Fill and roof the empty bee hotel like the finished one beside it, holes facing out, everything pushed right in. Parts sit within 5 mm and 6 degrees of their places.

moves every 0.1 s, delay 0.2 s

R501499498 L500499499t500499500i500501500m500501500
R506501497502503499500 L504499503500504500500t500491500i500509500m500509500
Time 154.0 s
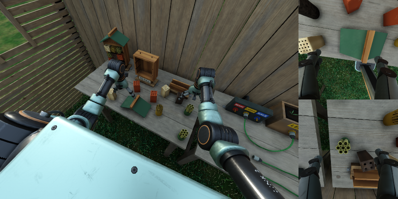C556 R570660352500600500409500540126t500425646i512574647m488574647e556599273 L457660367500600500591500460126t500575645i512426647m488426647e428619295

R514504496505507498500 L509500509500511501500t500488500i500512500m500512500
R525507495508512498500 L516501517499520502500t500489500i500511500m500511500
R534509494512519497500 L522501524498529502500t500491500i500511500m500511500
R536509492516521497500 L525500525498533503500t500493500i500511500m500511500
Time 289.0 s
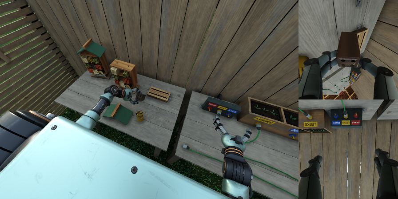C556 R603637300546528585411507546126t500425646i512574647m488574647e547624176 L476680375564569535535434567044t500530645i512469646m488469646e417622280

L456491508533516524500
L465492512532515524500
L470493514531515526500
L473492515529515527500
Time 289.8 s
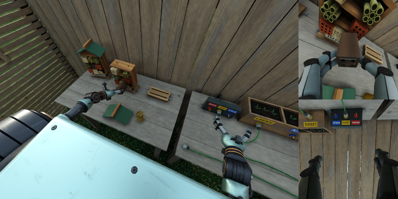C556 R603637300546528584411507546126t500425646i512574647m488574647e547624177 L441672385543557570589462477044t500530645i512469646m488469646e395610273

L491495505510504512500
L496496503506502506500
hold
hold
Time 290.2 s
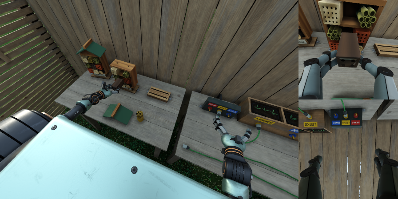C556 R603637300546528584411507546126t500425646i512574647m488574647e547624177 L434670390536549580592497460044t500530645i512469646m488469646e394610272

hold
L500498498
hold
L501499500502499500500
L502499502
L503499506502499500500
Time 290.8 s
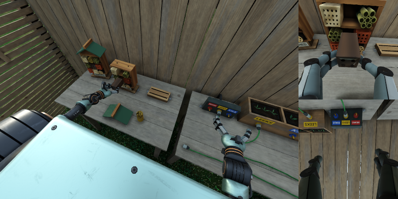C556 R603637300546528584411507546126t500425646i512574647m488574647e547624177 L433670390535548580592500460044t500530645i512469646m488469646e394610272

L505499509
L506498511
L506498511
L506498511
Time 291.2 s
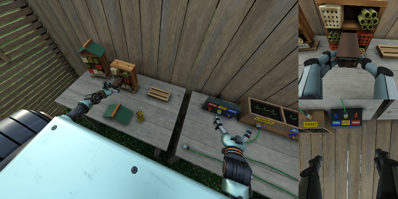C556 R603637300546528584411507546126t500425646i512574647m488574647e547624177 L434670393534546582592500461044t500530645i512469646m488469646e398612274

L506499512
L507498514
L508499515
L507499514
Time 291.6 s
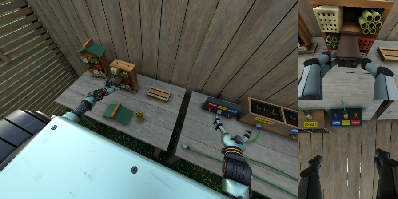C556 R603637300546528584411507546126t500425646i512574647m488574647e547624177 L437670399534546582592501461044t500530645i512469646m488469646e402615278

L505499511
L504498507
L503498504
hold
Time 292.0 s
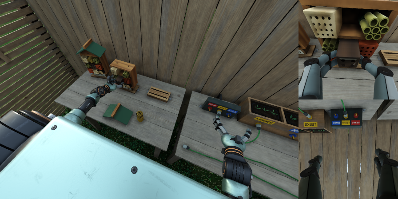C556 R603637300546528584411507546126t500425646i512574647m488574647e547624176 L440670405534546582592500461044t500530645i512469646m488469646e408616283

hold
hold
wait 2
L501498498
hold
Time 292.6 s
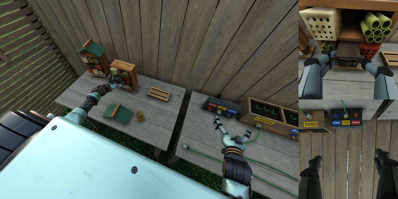C556 R603637300546528584411507546126t500425646i512574647m488574647e547624176 L440670407534546582592501461044t500530645i512469646m488469646e409617284

hold
hold
L501498499499500501500t500488497i500510498m500510498
Lt500499500i500501500m500501500
Lt500502500i500499500m500499500
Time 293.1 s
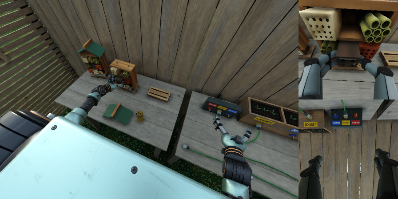C556 R603637300546528584411507546126t500425646i512574647m488574647e547624176 L440670407534546582592501461044t500530645i512469646m488469646e409617284

Lt500503500i500497500m500497500
Lt500503500i500496500m500496500
L500499497t500504500i500496500m500496500
L497499490
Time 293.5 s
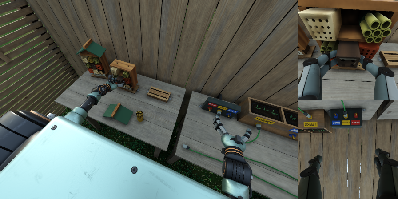C556 R603637300546528584411507546126t500425646i512574647m488574647e547624177 L441670407534547582592501461050t500534645i512467647m488467647e409617285

L494499484501500500500
L493498482
L494498483t500496500i500504500m500504500
L502502488t500488500i500512500m500512500
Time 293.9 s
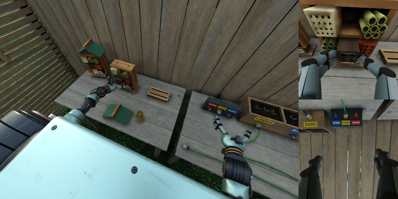C556 R603637300546528584411507546126t500425646i512574647m488574647e547624176 L439670402534546582592501461056t500537645i512464647m488464647e407616282

L508504493499500500500i500512500
L508503496t500488500i500512500m500512500
L504500498501500500500t500498500i500503500m500502500
Lt500490497i500508498m500508498
